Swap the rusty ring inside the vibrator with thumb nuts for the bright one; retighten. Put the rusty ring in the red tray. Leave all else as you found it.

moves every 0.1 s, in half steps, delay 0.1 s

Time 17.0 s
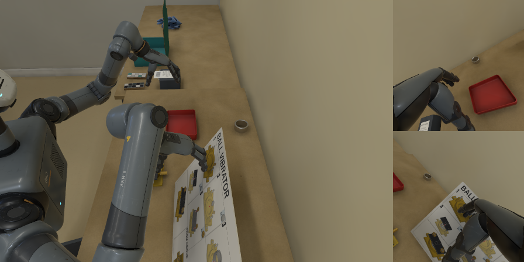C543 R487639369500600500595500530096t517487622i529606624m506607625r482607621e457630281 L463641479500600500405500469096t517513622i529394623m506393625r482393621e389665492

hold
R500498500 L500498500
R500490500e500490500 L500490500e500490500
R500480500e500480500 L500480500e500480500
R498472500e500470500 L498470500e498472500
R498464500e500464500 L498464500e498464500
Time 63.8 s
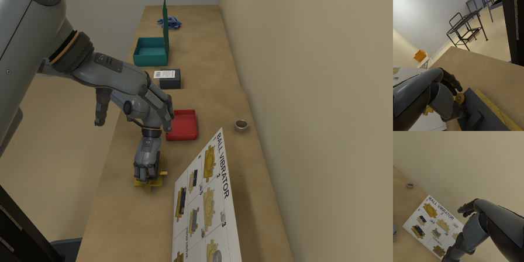C543 R471577343500600500599500513096t517487622i529606623m506607625r482607621e426568262 L456680395500600500537500593034t517478624i526428625m506428625r487460566e400623466

L502498500500596500500t500495500i499506500m500505500
L502498500500576502500t500495500m500505500
L500498500500546502500t500496500i499506500m500505500
Lt500499500m500504500
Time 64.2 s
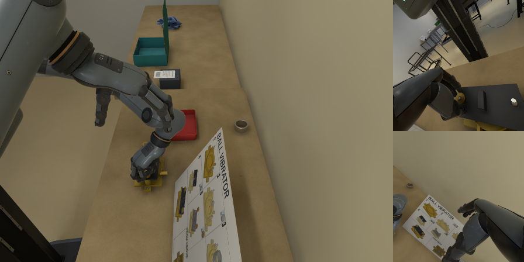C543 R471577343500600500599500513096t517487622i529606623m506607625r482607621e426568262 L456679395500600499586501551024t517474624i525434625m506434625r487460567e411620457

Lt500495499i500504499m500502499r500500499
Lt501488497i500506498m500503498r500500497
Lt502484495i499507497m500505497
Lr500500497
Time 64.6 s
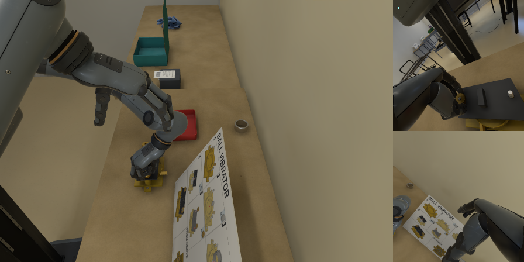C543 R470577343500600500599500513096t517487622i529606623m506607625r482607621e426568262 L456679395500600499587501550021t517473623i525435625m506436624r487460565e411620456

L500498500500484500500t501484495i499509497m500506498r500500497
L498498500500454500500t501488497i499508498m500505499r500500497
L498498498500426500500m500504499r500500497
L498498498500404500500r500500497
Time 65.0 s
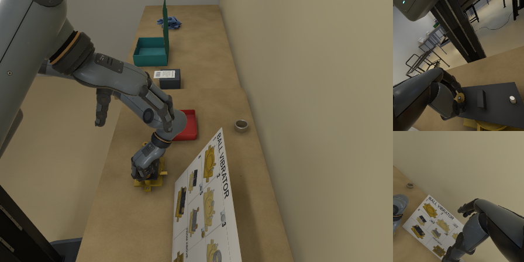C543 R471577343500600501599500513096t517487622i529606623m506607625r482607621e426568262 L456679395499600500572500569020t516472623i525435624m506436624r487460561e405622462

L500498500500394500500t502487497m500504499
L500498500500392500500t502485496i499508498m500505498r500499498
L500498500500390500500t503483496i499509498m500506498r500499498
L502498500500390500500t503483495i499510497
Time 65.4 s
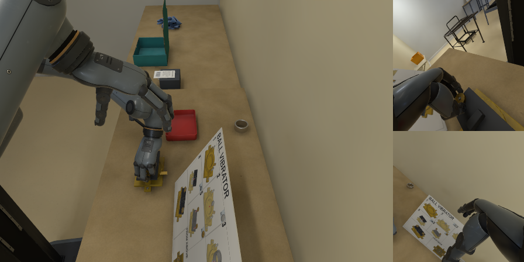C543 R471577343500600501599500513096t517487622i529606623m506607625r482607621e426568262 L456679395499600500501500600020t516472623i525435625m506436624r487459558e387626473

L502496500500390500500r500499499
L502496500500388498500e417562473
L504496500500388498500
L504494502500388498500
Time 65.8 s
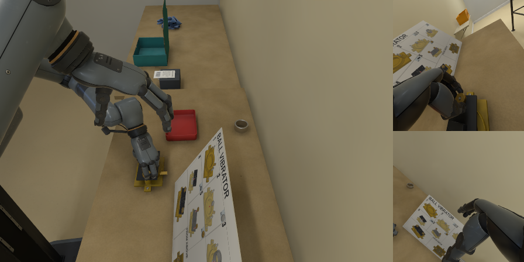C543 R470577343500600500599500513096t517487622i529606623m506607625r482607621e426568262 L455680395499600500427499568019t517472623i525435625m506437624r487458557e369638468

L504494504502388500500
L506496503502388500500
L504496504502398500500
L504496504502412500500
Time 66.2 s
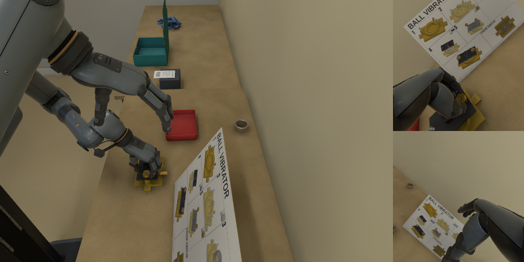C543 R470577343500600500599500513096t517487622i529606623m506607625r482607621e426568262 L455680394499600499400499492020t517473623i525436624m506438623r487458557e362652446

L504496504502438502500t501490498i500504499m500502499
L502494504502472502500t500499500i500499500m500499500
R500500504 L502494504502510500500t501500500
L502496504502546500500t501500499i500498500m500498500
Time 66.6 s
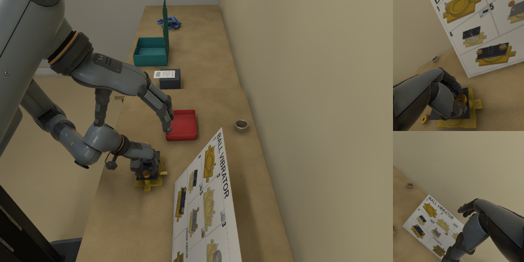C543 R471577343500600501599500513096t517487622i529606623m506607625r482607621e426568262 L455679394500600499409499458022t516475624i525436624m506438623r487458557e363654438

L502502502502576500500t500500499i500497500m500497500e499474583
L502504500502600500500t500501499i500496500m500496500
R502500500 L500504498502610500500t499503500i501494500m500493501r500501504
L498502498500612500500m500494501r500501505
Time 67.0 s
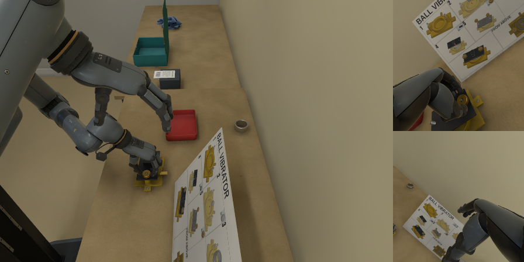C543 R470577343500600500599500513096t517487622i529606623m506607625r482607621e426568262 L456679395500600500404500527029t517478623i525432624m506433624r487458558e364646458

L498502498500614500500r500501505
L498502498500612500500t500499500r500501505
L498504500500612500500t500499500m500499500r500501505
L498502500500612500500e589436519
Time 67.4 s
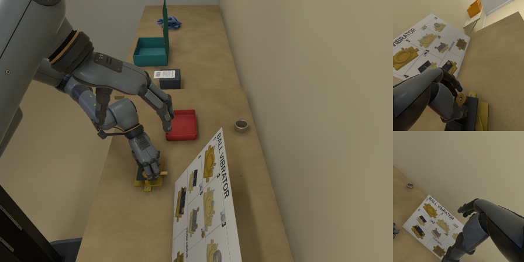C543 R471577343500600500599500513096t517487622i529606623m506607625r482607621e426568262 L456679395500600501447499584033t517479623i526429624m506429624r487460564e379629474

L500500500498614502500r500500502
L500500500498612502500
L500498500498612500500
L498498500500614502500
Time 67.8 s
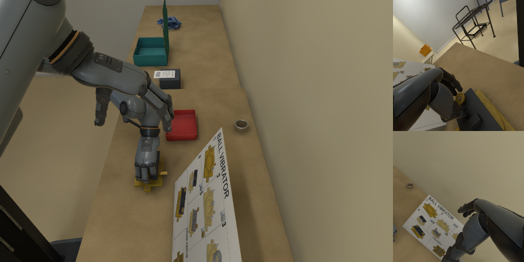C543 R471577343500600500599500513096t517487622i529606623m506607625r482607621e426568262 L456679395501600500526500596033t517478623i526429624m506429624r487460566e398621469

L500498500500606502500t500495500i500504500m500504500
L500498498500590502500
L498498500500562502500i500504500m500504500
L498498500500530502500t500496500i500504500m500504500
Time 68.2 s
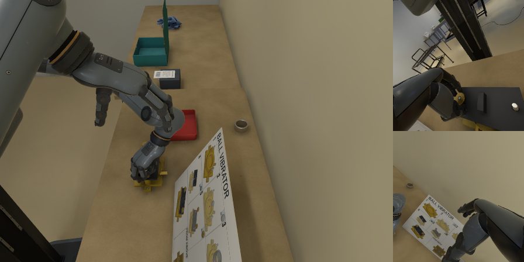C543 R471577343500600500599500513096t517487622i529606623m506607625r482607621e426568262 L456679394500600499585500552025t517474623i525432624m506433624r487460567e411618458

Lt500501500i500504500m500504500
Lt500501500i500499500m500499500
Lt501494498i500501499m500501499r500500499
L500500500500484500500t501491498i500502499m500501499r500500497
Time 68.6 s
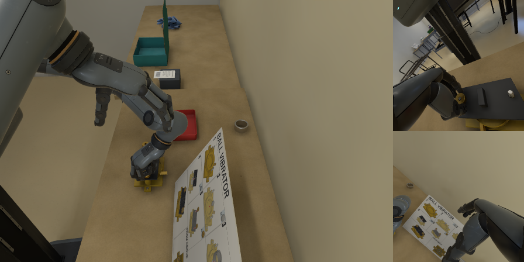C543 R471577343500600500599500513096t517487622i529606623m506607625r482607621e426568262 L456679395500600499587501549025t517475624i525434624m506435624r487460567e412618457

L500500500500454500500t501491498i500504499m500504499
L498500500500424500500r500500497
L498498500500404500500t501491498i500505499r500500497
L498498500500394500500t501489498i500505499m500503499r500500497
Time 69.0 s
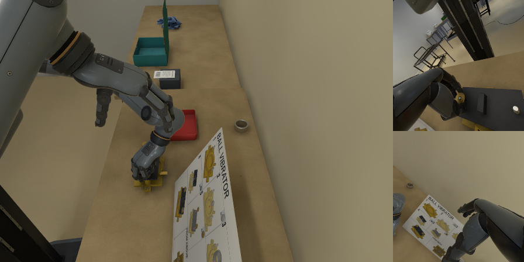C543 R471577343500600501599500513096t517487622i529606623m506607625r482607621e426568262 L456679395500600500559500581021t517472623i525434624m506436624r487460563e402621466

L500498500500390500500t502487497i500506499m500504499r500500497
L500498500500390500500t502486496i499507498m500505498r500500497
L500498498500390500500t502484496i499508498m500506498
L502498498498390498500t502484495m500507497r500499498
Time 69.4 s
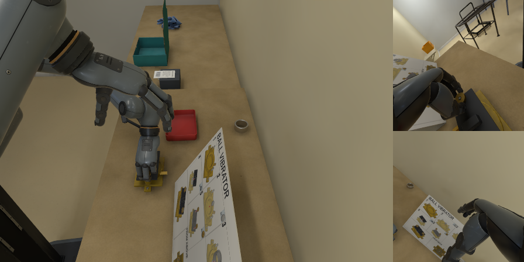C543 R471577343500600501599500513096t517487622i529606623m506607625r482607621e426568262 L456679395499600501480499598020t516471623i525434624m506436624r487460559e384625475

L502496500498390498500i499508498r500499498e415566475
L504494500500388498500
L504496500502388498500
L504494502502388498500m500506498r500499499
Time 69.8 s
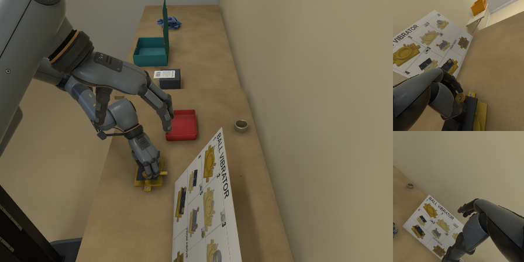C543 R470577343500600500599500513096t517487622i529606623m506607625r482607621e426568262 L455680395499600499409499542020t516472623i525435624m506437623r487459557e367641465

L506494503502388500500
L506494503502396500500
L504494504502412500500
L504494504502438500500t501491498i500503499m500502499e515518438
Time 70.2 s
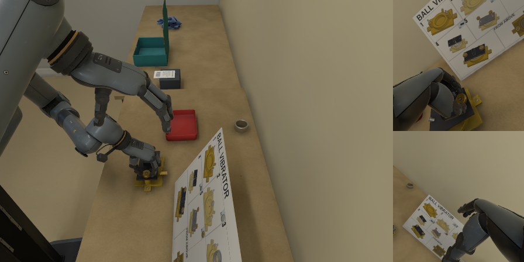C543 R470577343500600500599500513096t517487622i529606623m506607625r482607621e425568262 L455680394499600498403499476020t517473623i525436624m506438623r487458556e364653443

L504494504504472500500t500499500i500499500m500499500
R500500504 L504494504504510500500t500501500
L502496504502546500500i500497500m500498500
L502498502502576500500t500500499i500497500m500497500
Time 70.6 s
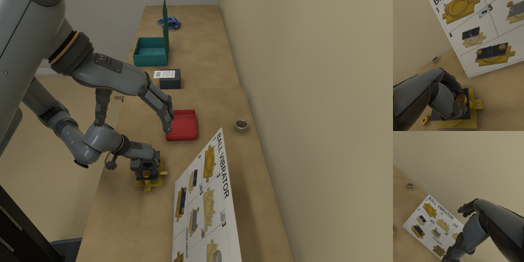C543 R471577343500600501599500513096t517487622i529606623m506607625r482607621e426568262 L456679394500600499406499466024t516476624i525435624m506437623r487458556e365652444

L500500500502598498500t500500499i500496500m500496500e503456600
L500502500500610498500t500502499m500496500
L500502498500612500500t500502500
L500500498500612500500
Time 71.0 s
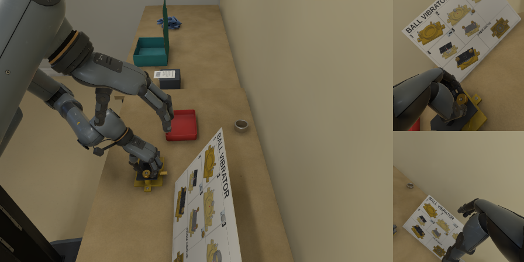C543 R471577343500600501599500513096t517487622i529606623m506607625r482607621e426568262 L455679395500600500407500537029t516477623i526431624m506433623r487458556e368640466

R500500498 L500500498500614500500t500500501i500499501m500497501r500501505
L498502500500612500500i500498501e581418544
L500500502498612500500m500497501r500500507
L500500500498612500500i500499500r500501506
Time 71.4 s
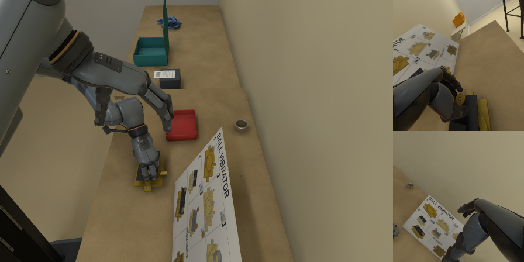C543 R471577343500600500599500513096t517487622i529606623m506607625r482607621e426568262 L455679395500600501466499594032t516478624i526429625m506430624r487459561e386623476

L500498500498612500500e584480463
L500498500498612500500r500501503
L500498498498614500500
L500498498500606500500t500494500i499506500m500505500
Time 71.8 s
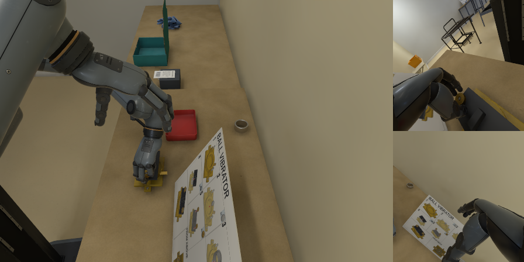C543 R471577343500600500599500513096t517487622i529606623m506607625r482607621e426568262 L456679395501600499555500583033t516478624i526429625m506429625r487460566e403619466

L500498500502590502500
L500498500502562502500i499506500m500505500
L500498500500530500500t500499500i500502500
Lt501493498i500504499m500502499r500500499
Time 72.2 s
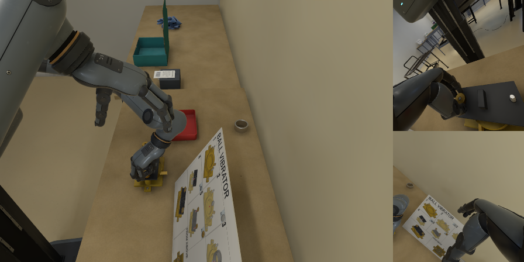C543 R471577343500600500599500513096t517487622i529606623m506607625r482607621e426568262 L456679394500600500586500550024t516474624i525434625m506434625r487460567e412617457

Lt502486496i499507498m500505498r500500497
Lt502481494i499509497m500507497
L500500500500482500500i499509497r500500497
L498498498500454500500t502482495i499510497m500507498r500500497
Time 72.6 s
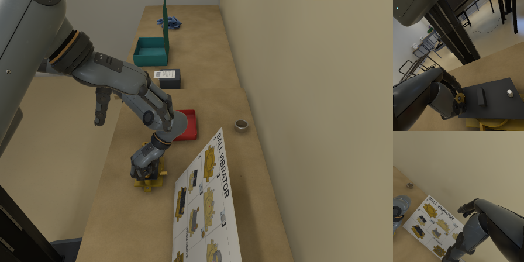C543 R471577343500600500599500513096t517487622i529606623m506607625r482607621e426568262 L456679395500600500586500551020t516472623i525435625m506436624r487460564e411617458

L498498498500426500500t502483495i499511497r500500497
L498498498500404500500r500500497e438510559
L498498500500392500500r500500497
L500498500498390500500
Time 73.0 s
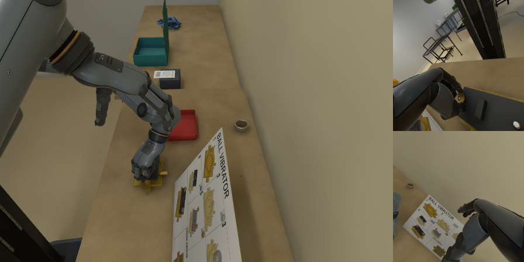C543 R471577343500600500599500513096t517487622i529606623m506607625r482607621e426568262 L456679395500600501541499591020t516472623i525435625m506436624r487460560e398620470

L500498498500390500500i499510497r500499498
L500498500500390500500
L502496500498390500500
L502496500498390498500r500499499e419568479
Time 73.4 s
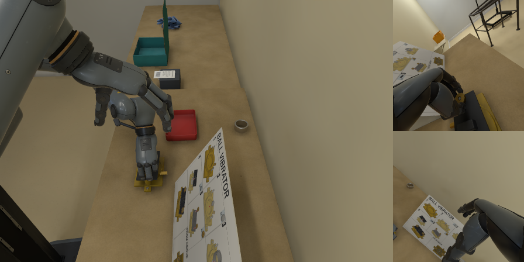C543 R470577343500600501599500513096t517487622i529606623m506607625r482607621e426568262 L455679395499600500461499592020t516471623i525435625m506436624r487459558e381625477

L504496500500390498500
L504494502502388498500
L504494502502388500500
L506494503502388500500
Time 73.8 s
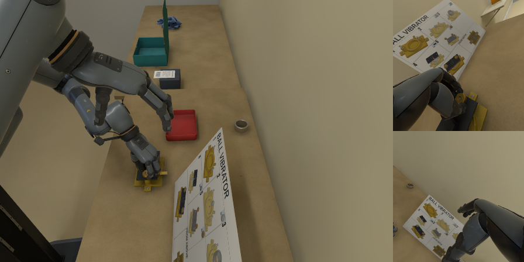C543 R470577343500600500599500513096t517487622i529606623m506607625r482607621e426568262 L455680394499600499406499533020t516472623i525435625m506436624r487458557e367643462

L504494504502396500500
L504494504504412500500
L504494504504438500500t501490498i500505499m500502499
L504494504502472500500t500499500i500499500m500499500
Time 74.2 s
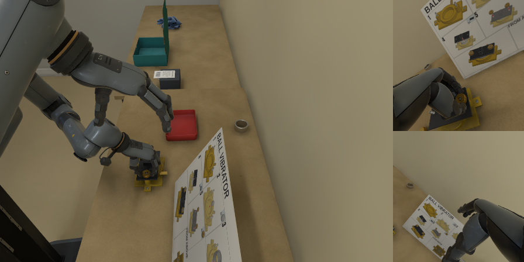C543 R470577343500600500599500513096t517487622i529606623m506607625r482607621e426568262 L455680394499600499407499464020t516473623i525436624m506437624r487458557e366653443

L504494504502510500500t500501500
L502494502502546498500i500497500m500498500e499482550
L502498502502576498500t501500499i500497500m500497500
L500502502502598500500t500501499i500496500m500496500
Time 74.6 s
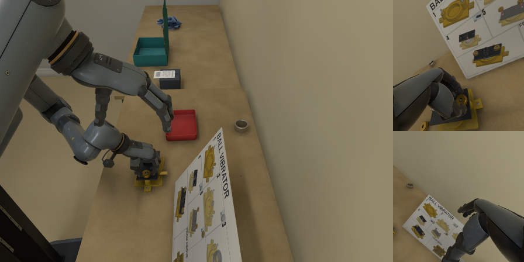C543 R470577343500600501599500513096t517487622i529606623m506607625r482607621e426568262 L456679394500600499402500479025t516476624i525434625m506436624r487458557e366649452

L500502500502608500500t500503499i500495500m500494500r500501503e515434605
L500500498500612498500t500503500r500501505
L498500498500614500500t501501500r500502506
L498502500500614500500m500498501r500501506
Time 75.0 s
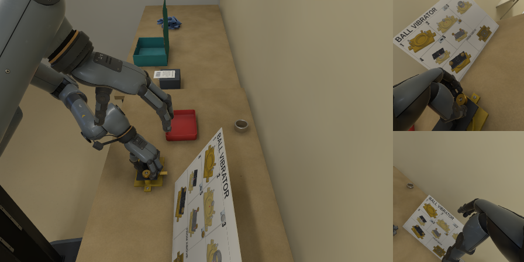C543 R470577343500600500599500513096t517487622i529606623m506607625r482607621e426568262 L455679394500600500417500556033t516479623i526429625m506430624r487459561e373633472

L500504502500612500500e581418540
L500502502500610500500r500500503
L500500500498612500500
L500498500498614500500
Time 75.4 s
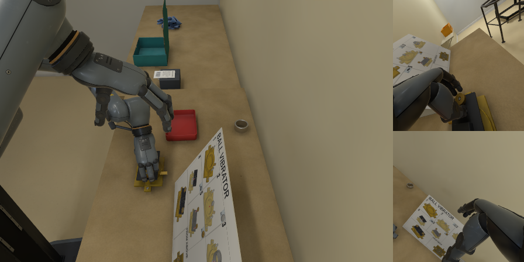C543 R471577343500600500599500513096t517487622i529606623m506607625r482607621e426568262 L456679395500600501485499599033t517478623i526429625m506428625r487460566e391619476

L500498498498612500500
L500498500500612500500
L500498500500606502500t500496501i500505500m500505500
L500498500500590502500
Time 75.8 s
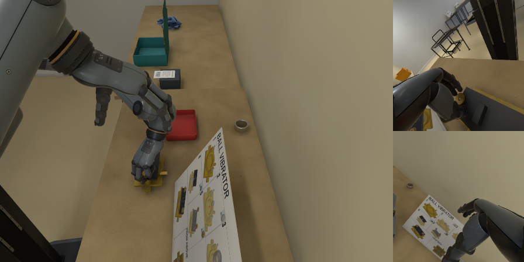C543 R471577343500600500599500513096t517487622i529606623m506607625r482607621e426568262 L456679395501600499563500578033t517478623i526429625m506428625r487460566e408616463

L500498500500562500500t500496500m500506500
L500500502502530500500t500495500i500505500m500505500
Lt500498500i500501500m500501500
Lt500492498i500503499m500502498r500500499
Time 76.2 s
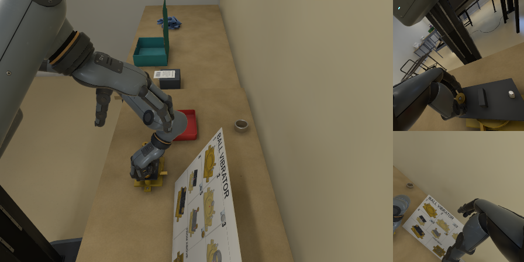C543 R471577343500600500599500513096t517487622i529606623m506607625r482607621e426568262 L456679395500600500587500549023t517474624i525434625m506435625r487460566e413615458

Lt501486496i500506498m500505497r500500497
Lt502482494i499508497m500508496
L498498498500494500500t502483495m500507498r500500497
L498498498500468500500i499509497m500508497r500500497
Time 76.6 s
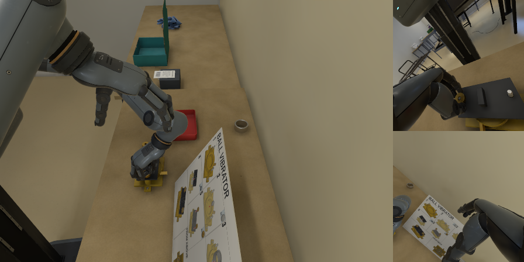C543 R471577343500600500599500513096t517487622i529606623m506607625r482607621e426568262 L456679395500600500586500551020t516472623i525434624m506436623r487460563e413615458

L498498500500440500500t503483495i499509498m500507498
L498498500500414500500m500506498r500500497
L498498500498396500500t503485496m500505499r500500497
L498498500498390500500t503483495m500506498
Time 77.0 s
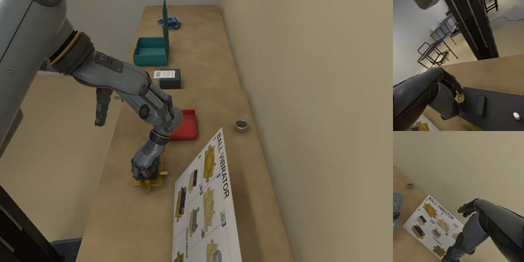C543 R471577343500600501599500513096t517487622i529606623m506607625r482607621e426568262 L456679395500600500542500591020t516472623i525435624m506437624r487460560e401618469

L498498498500390500500r500499498
L498498498500392500500
L500498498500394500500r500499499
L500496498498394498500
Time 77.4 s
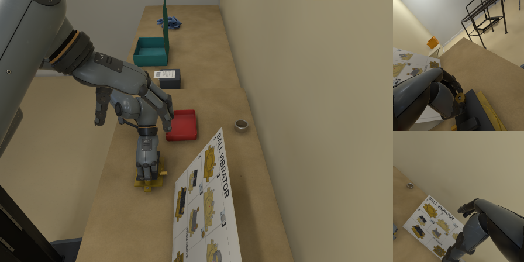C543 R471577343500600501599500513096t517487622i529606623m506607625r482607621e426568262 L456679395499600501462499593020t516472623i525435624m506437624r487459558e385621478

L502494498498394498500r500499499
L502494500500392498500
L504494500500388498500
L504494500500388498500
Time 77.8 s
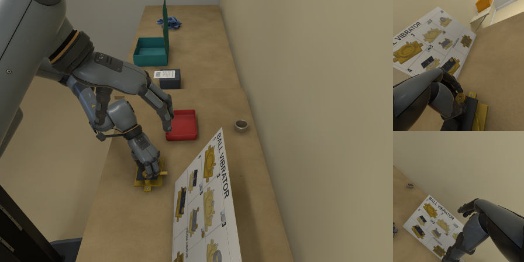C543 R470577343500600500599500513096t517487622i529606623m506607625r482607621e426568262 L455679395498600499411499546020t517472623i525435624m506437624r487458557e370638468

L504494502502390500500
L504494502502400500500
L504494502502416500500t502485496i499508498m500504499r500499499
L504492502502448500500t501493498i500503499m500501499r500499500
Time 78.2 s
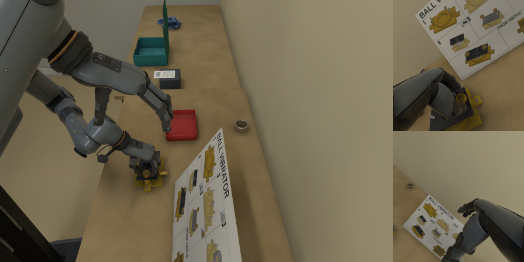C543 R470577343500600500599500513096t517487622i529606623m506607625r482607621e426568262 L455680394499600498404499472020t517473623i525435624m506438624r487458557e368651447

Lt500499500i500499500m500499500r500501500
L504494502502522498500t501500500i500498500m500499500r500501501
L504494502502556498500t501500500i500497500m500498500e499474561
L502498502502584500500t501500499i500497500m500497500
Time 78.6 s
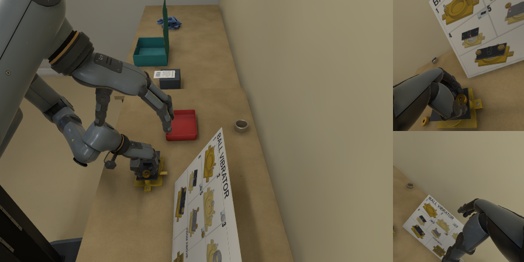C543 R470577343500600501599500513096t517487622i529606623m506607625r482607621e426568262 L455679394500600499405500470024t517476624i525434624m506437624r487458557e368649450

L502500500502602500500t500503499i500495500m500494500
L500502500500610498500m500494500r500501504e519428603
L500500498500612498500t499503500m500495501r500501505
L498500498500612500500t500501500r500501505
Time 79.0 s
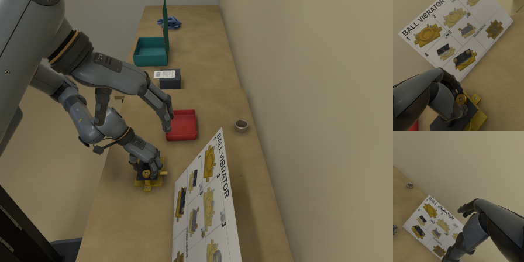C543 R470577343500600500599500513096t517487622i529606623m506607625r482607621e426568262 L455679395500600500410499543032t517478623i526429624m506431624r487459559e373635471

L498500498498610500500r500501506
L500502502498606500500t500499500m500499500
L500500502500606500500e578444500
L500498502498608500500
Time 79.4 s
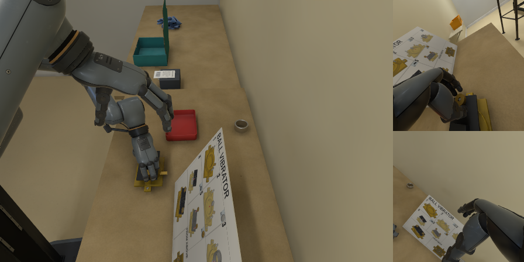C543 R471577343500600500599500513096t517487622i529606623m506607625r482607621e426568262 L456679395500600501478499598033t517479623i526429624m506429625r487460566e389618478

L500498500498610500500
L500498498498612500500
L500498498498614500500
L502498500500604502500t500496500i500504500m500505500
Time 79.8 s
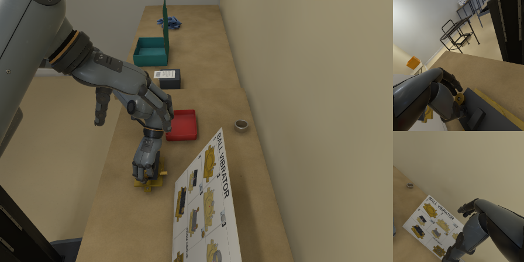C543 R471577343500600500599500513096t517487622i529606623m506607625r482607621e426568262 L456679395501600499548500588033t517478623i526429624m506429625r487460566e405615467

L502498500502586502500
L500498500500558500500i500504500m500505500
L498498500500526500500t500497500i500504500m500505500
Lt500497500i500504500
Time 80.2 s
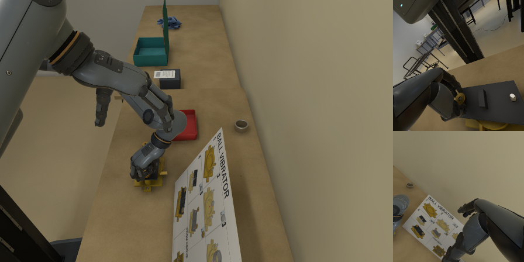C543 R471577343500600500599500513096t517487622i529606623m506607625r482607621e426568262 L456679394500600499587501549025t517475623i525433624m506434625r487460566e413614458

Lt500499500i500500499m500501500
Lt501493498i500502499m500502498r500499499
L500500500500480500500t502486496i500505498m500505497r500500497
L500500500500450500500t502483495i499507498m500506497
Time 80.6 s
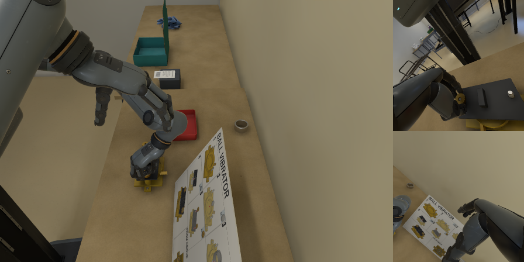C543 R471577343500600501599500513096t517487622i529606623m506607625r482607621e426568262 L456679395500600500584500554021t517473623i525435624m506437623r487460565e413614459

L498500500500424500500t502484496i499508498m500507498r500500497
L498498500500404500500m500506498r500500497e438504563
L498498500500392500500r500500497
L498498500500388500500r500500497
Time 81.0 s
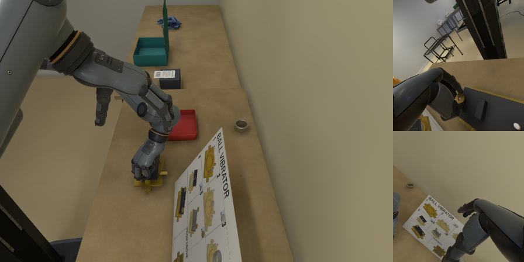C543 R471577343500600500599500513096t517487622i529606623m506607625r482607621e426568262 L456679395500600500540500592020t516472623i525435624m506437624r487460562e400616472

L500498500500392500500r500500497
L500498498500398500500
L500498498498398498500
L500496498498396498500r500499498e423564490
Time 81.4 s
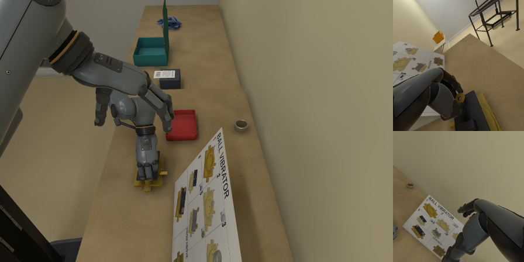C543 R471577343500600501599500513096t517487622i529606623m506607625r482607621e426568262 L456679395499600500453499588020t516472623i525435624m506437623r487460559e384619479

L502496500500394498500
L504496500500392498500
L504494502502390498500m500506498r500498499
L504494502502388500500
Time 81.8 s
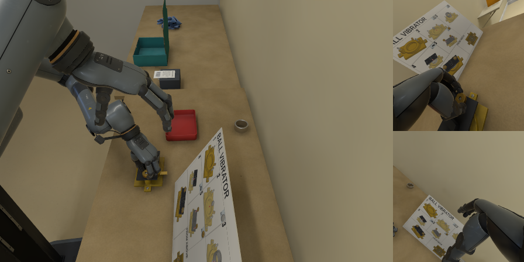C543 R470577343500600500599500513096t517487622i529606623m506607625r482607621e426568262 L455679395499600499407499537020t517472623i525435624m506437623r487459557e371638467

L504494502502392500500
L504494502502408500500
L504494502502432500500t501490498i500504499m500503499e517530430
L502494502504466500500t500498500i500501500m500501500
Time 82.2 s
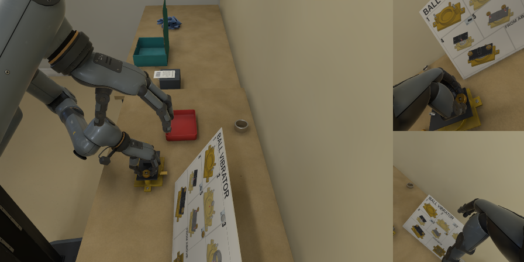C543 R470577343500600500599500513096t517487622i529606623m506607625r482607621e426568262 L455679394499600498406498466020t516473623i525436624m506438624r486457556e370650448

L504494502504502498500t501500500i500499500m500499500
L502494502502540498500t501501500i500498500m500498500
L502496502500570500500t501500499i500497500m500497500
L500500500502592500500t500501499i500496500m500496500e500448593
